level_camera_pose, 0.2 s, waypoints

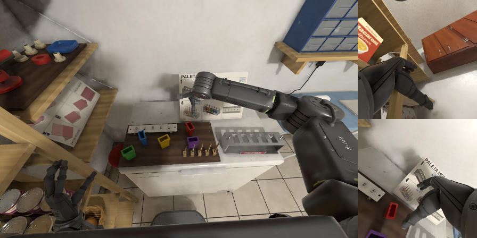R 63 425 437, 0 100 0, -5 0 100, 81, tips 13 -10 103, 20 89 104, 5 89 105, -9 33 63, -18 31 62. L -280 373 121, 10 -6 99, 30 95 2, 81, tips 13 10 103, 18 -89 104, 3 -90 105, -11 -90 102, -24 -88 86. Base. Head -3 50. Camera 685, 0 77 64, 100 0 0
R516606359500600500495500600081t500500500i500500500m500500500r500500500l500500500 L430593280510494599530595502081t500500500i500500500m500500500r500500500l500500500 B500500500 E500500

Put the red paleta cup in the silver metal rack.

Rr500500494l500501489 E501500
